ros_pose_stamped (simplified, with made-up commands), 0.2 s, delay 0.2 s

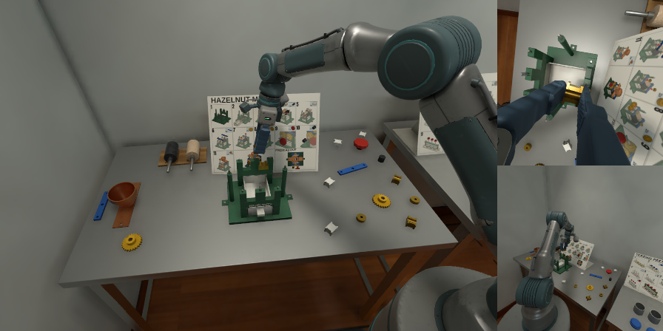R 582 382 196, -11 20 -97, 99 -9 -13, 25. Base. Camera -81 459 713, 74 -5 -67, -8 -100 -2
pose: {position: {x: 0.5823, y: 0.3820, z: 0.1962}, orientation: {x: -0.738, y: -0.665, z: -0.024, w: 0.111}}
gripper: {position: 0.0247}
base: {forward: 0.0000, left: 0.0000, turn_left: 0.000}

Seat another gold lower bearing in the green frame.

pose: {position: {x: 0.6046, y: 0.4234, z: 0.1587}, orientation: {x: -0.700, y: -0.704, z: -0.020, w: 0.123}}
gripper: {position: 0.0000}
base: {forward: 0.0000, left: 0.0001, turn_left: 0.000}
